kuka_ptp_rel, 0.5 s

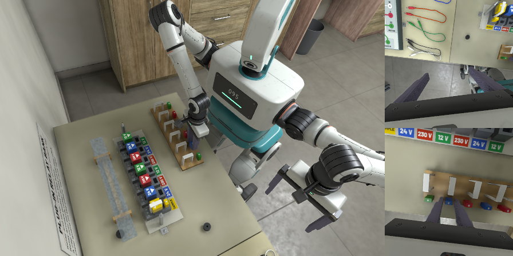R joints 138 7 -127 127 -56 44 105, 281 -43 39, 0 0 -100, -26 -97 0, 35. L joints 160 69 -124 103 -60 116 -146, 335 390 278, 0 0 -100, 0 -100 0, 128. Torso joints 217. Base. Camera 753 350 952, -46 -40 -80, -74 67 10

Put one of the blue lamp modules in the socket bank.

R: PTP_REL {A1 -0.35, A2 -0.41, A3 -0.40, A4 -0.01, A5 -0.46, A6 -0.55, A7 0.31}
R: GRIP(10.9)
